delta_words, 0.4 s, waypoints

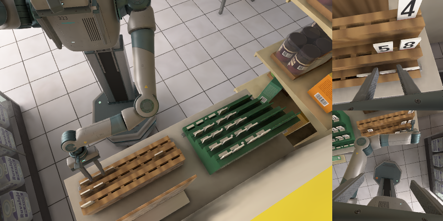R -255 507 477, 0 100 0, -99 0 -14, 128. L -322 1071 159, 21 90 -38, -88 0 -48, 51. Base. Camera 1150, 1 90 43, 100 -1 0

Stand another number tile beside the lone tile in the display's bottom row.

R right 0 L right 1 down 13 near 3 tipaway 0 B500499500
